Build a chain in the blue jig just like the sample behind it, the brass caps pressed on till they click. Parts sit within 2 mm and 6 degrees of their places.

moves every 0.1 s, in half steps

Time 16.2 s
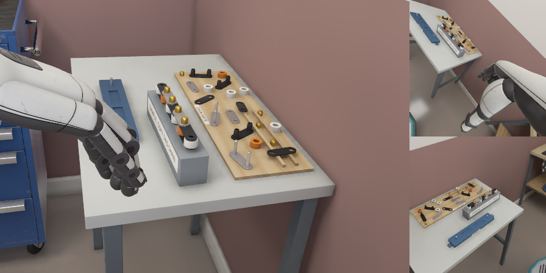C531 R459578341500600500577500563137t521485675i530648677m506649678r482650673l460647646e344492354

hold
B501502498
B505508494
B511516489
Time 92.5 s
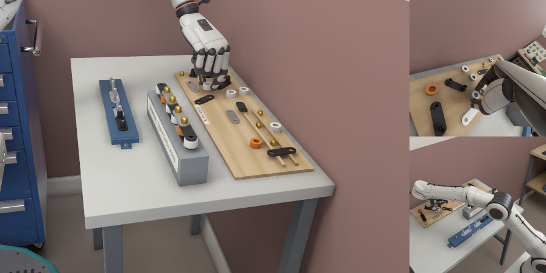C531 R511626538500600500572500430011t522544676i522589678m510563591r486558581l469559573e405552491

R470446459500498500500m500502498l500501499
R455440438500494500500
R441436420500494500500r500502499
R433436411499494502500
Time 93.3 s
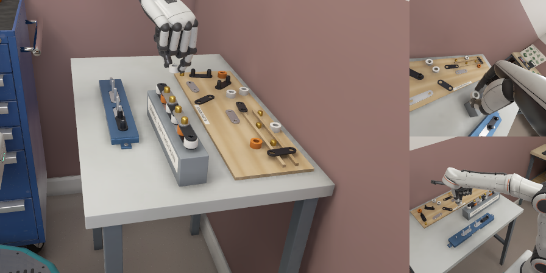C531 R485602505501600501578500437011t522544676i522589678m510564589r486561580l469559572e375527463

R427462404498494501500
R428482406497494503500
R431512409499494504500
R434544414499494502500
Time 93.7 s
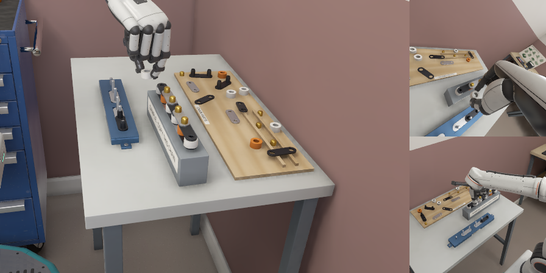C531 R470601485501600501581500441011t522544676i522589678m510564589r486561580l469559572e354524448

R442562424498496501500
R449568435498496501500
R462558450
R475538468
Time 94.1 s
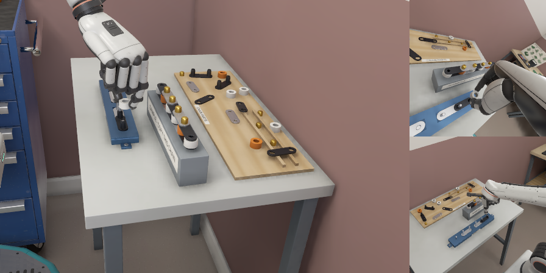C531 R461613473501600501583500444011t522544676i522589678m510564589r486561580l469559572e341526441

R490518485
R498506493
hold
hold
hold
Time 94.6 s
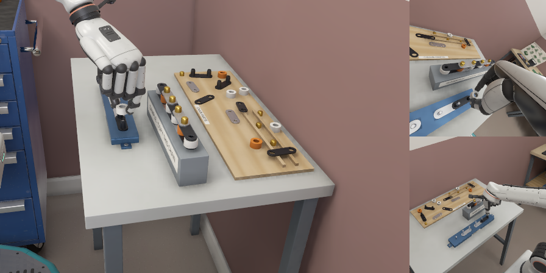C531 R459616471500600500582500443011t522544676i522589678m510564589r486561580l469559572e340526440

R500500500
R500502500501500502500
R502506501501500504500
R502508501
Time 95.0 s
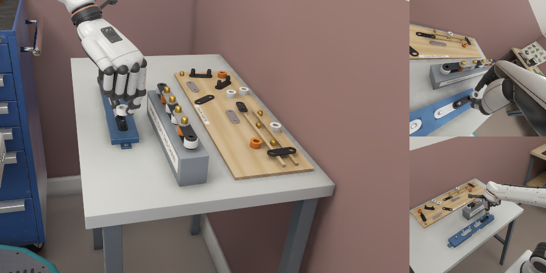C531 R460617471498600501582502443011t522544676i522589678m510564589r486561580l469559572e341526441

R500510500
R498510499
R498512499
R501510498
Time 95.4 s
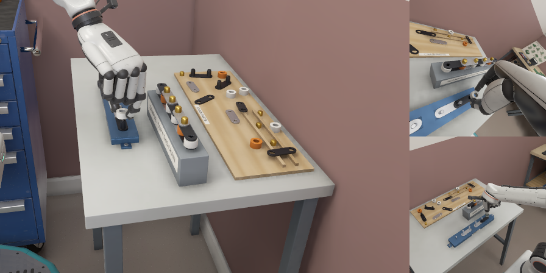C531 R459619471498600501582502443011t522544676i522589678m510564589r486561580l469559572e341526441

R501510498
R500510500
R498512499
R499512498
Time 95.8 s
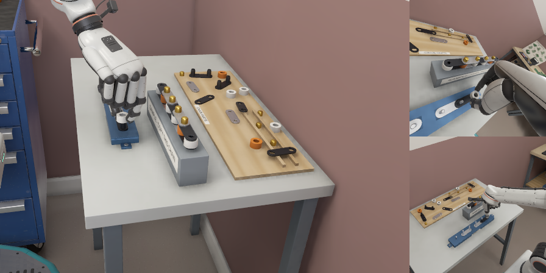C531 R459622471498600501582502443011t522544676i522589678m510564589r486561580l469559572e342526442

R501510498
R500510500
R500510500
R501510498
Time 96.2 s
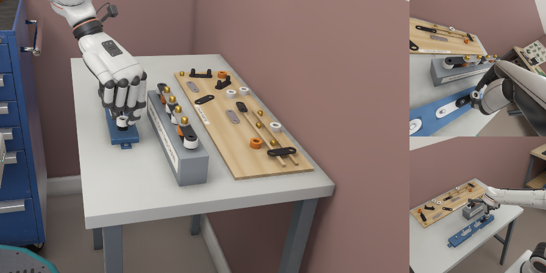C531 R460624471498600501582502443011t522544676i522589678m510564589r486561580l469559572e343525442

R501510498
R500510500
R500508500
hold
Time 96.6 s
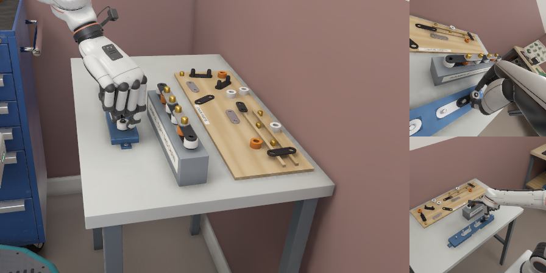C531 R460626471498600501582502443011t522544677i522589678m510564589r486561580l469559572e344525443

hold
Rt501507498i501493498
Rt500502499i500498499
Rt500499500i500501500
Rt500499500i500501500
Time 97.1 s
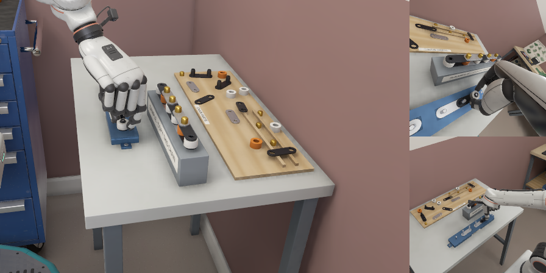C531 R460626471498600501582502443014t521542677i522591678m510564589r486561580l469559572e344525443

Rt500498500i500502500
Rt500498500i500502500
Rt500494500i500505500m500499502r500499502l500499502
Rt500490500i500510500m499501505r500500505l500500504
Rt500486500i500515500m499500507r500498505l501497507
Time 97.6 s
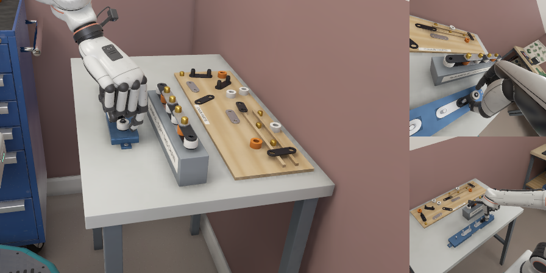C531 R460626471498600501582502443027t521534677i522599678m509564593r486560583l469559576e344525443

Rt500484500i500516500m500500508r500497509l501499504
Rm500499508l501498506
Rm500499507r500499506l501498504
Rm500498505l501498504
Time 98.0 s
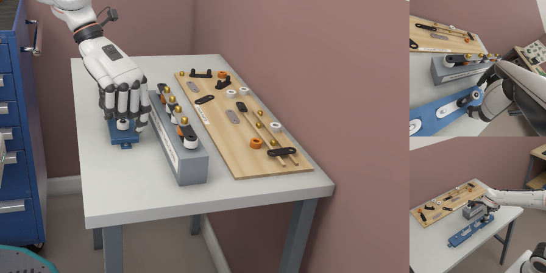C531 R460626471498600501582502443046t521521677i522612678m509563603r486557592l470555582e344525443

Rt500499500m500499503r500500502l500500502
R499498498l500500502
R499492498
R500482500
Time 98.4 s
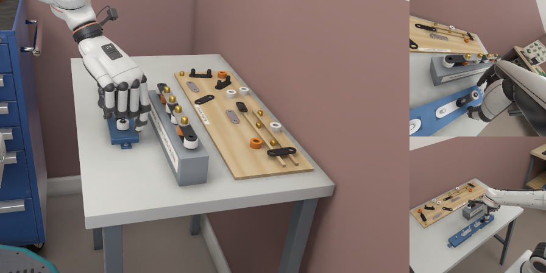C531 R459625471498600501582502443046t521520677i522613678m509562605r486557593l469555585e343525442

R505460505500496500500
R510436511500492500500
R519412522500488500500
R528400534499482502500
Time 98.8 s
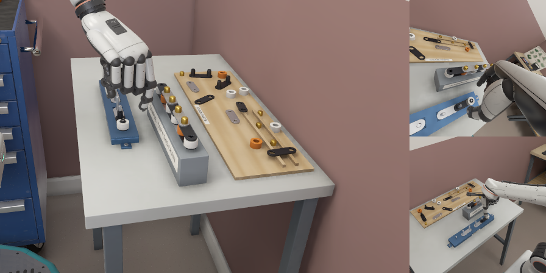C531 R462610475499600501586501449047t521520677i522613678m509562605r486557594l470555585e341526441

R539402548499474502500
R550418561499466502500
R561450574498456499500
R570484587498450499500
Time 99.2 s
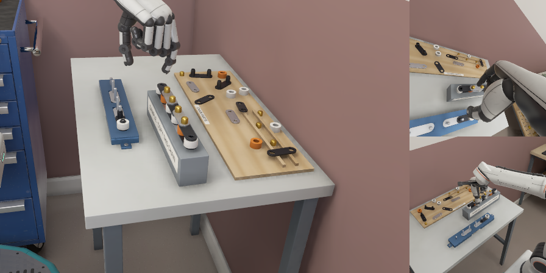C531 R474595489498600497597502476047t521520677i522613678m509562605r486557593l470555585e349524445

R576512593500448500500
R578528596501446498500
R576536595501446496500
R576538595503446497500
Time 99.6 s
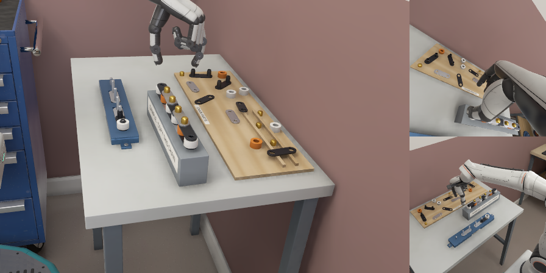C531 R489600508498600494599503511047t521520677i522613678m509562605r486557594l470555585e367525454

R578538596503446497500
R578540596503444495500
R578540596505444495500
R576538593505448495500
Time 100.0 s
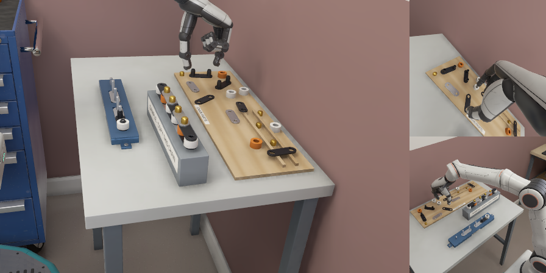C531 R508609531501600492583503555047t521520677i522613678m509562605r486557594l470555585e388531465

R573538590505450495500
R568540585505452495500
R558542569505460495500
R541540548505472497500
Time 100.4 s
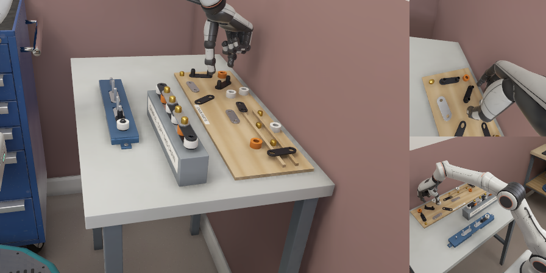C531 R521618548505600493561502579047t521520677i522613678m509562605r486557594l470555585e408546475

R524530527505482497500
R510518509
R502508501
hold
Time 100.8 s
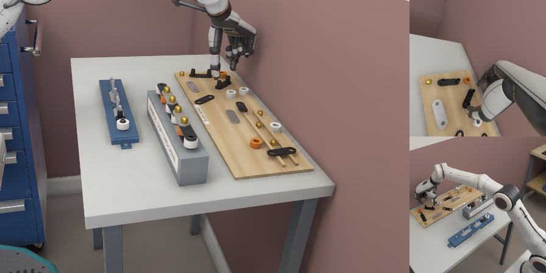C531 R524621551506600495557501582047t521520677i522613678m509562605r486557594l470555585e413551478

hold
hold
R497506497
R495514497501502498500
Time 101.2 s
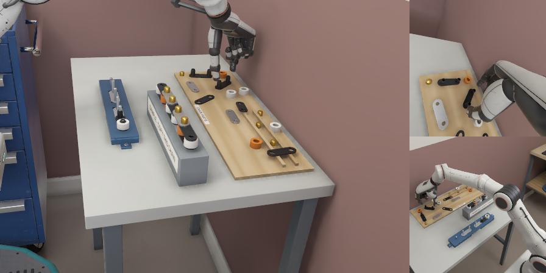C531 R524623551507600495557500582047t521520677i522613678m509562605r486557594l470555585e413550477

R497522497
R498524499
R499522498
R499514498
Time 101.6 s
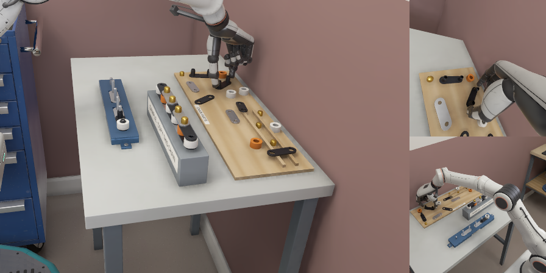C531 R523628551507600495558500582047t521520677i522613678m509562605r486557594l470555585e413550478

hold
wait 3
Rt500504500i499498500
Rt500506500i499495500
Ri500495500
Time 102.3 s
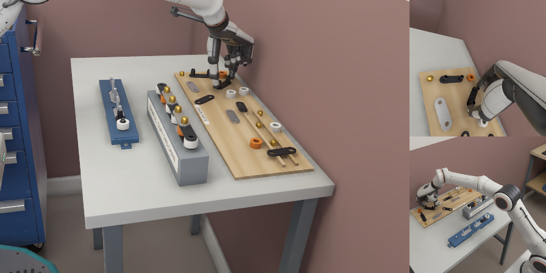C531 R523628551507600495558500582042t521523677i521610678m509562605r486557594l470555585e413550478

Rt500505500i500495500
Rt500499500i501500500
Rt500503500i500496500m500500499r500500499l501500499
Rt501507499i501492499m500500496r500500496l501501497
Rt501510499i501490499m500500495l501501496
